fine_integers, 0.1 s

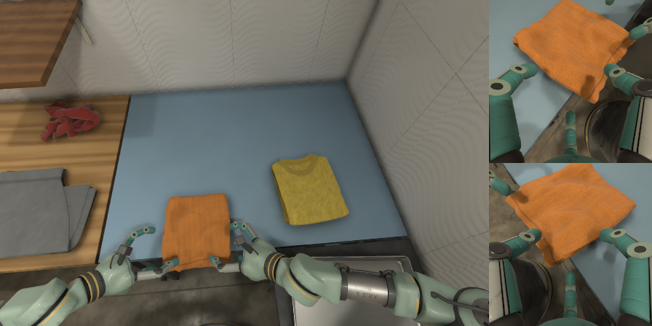R 440 -118 35, 45 63 -64, 52 -76 -39, 93, tips 0 -54 147, 47 27 147, -47 27 147. L 441 71 42, 47 -60 -64, -49 -79 38, 105, tips 0 61 147, 53 -30 146, -52 -30 146. Base. Camera 281 -144 729, 52 -4 -86, -9 -100 0
44048,-11771,3471,-23600,-5179,-8415,9284,0,-5441,14679,4709,2704,14683,-4714,2744,14676,44087,7057,4170,23893,-4686,8588,10509,0,6081,14661,5251,-3022,14644,-5220,-3009,14640,0,0,0

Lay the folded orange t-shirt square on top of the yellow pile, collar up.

44129,-11087,3071,-23280,-5758,-8263,10056,0,-5841,14678,5020,2969,14680,-5025,2911,14674,44084,7057,4173,23891,-4685,8586,10546,0,6100,14659,5279,-3047,14641,-5247,-3034,14638,-6,-1,0
